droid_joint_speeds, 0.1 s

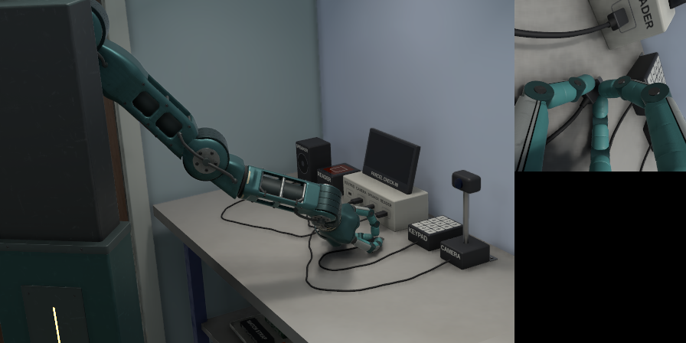R joints 72 32 36 53 -66 -10, 394 -498 19, 64 -59 -50, -39 -81 44, 10, tips 0 -16 152, 6 4 146, -14 8 151. Torso joints 747. Base. Camera -1394 -710 799, 92 24 -32, 23 -97 -7

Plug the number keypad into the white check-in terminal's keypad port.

[0.00, 0.00, 0.00, 0.00, 0.00, 0.00, 1.00, 0.000, 0.000, 0.000, 0.000, 0.000, 0.000, 0.000, 0.000, 0.000, 0.000, 0.000, 0.000, 0.00]
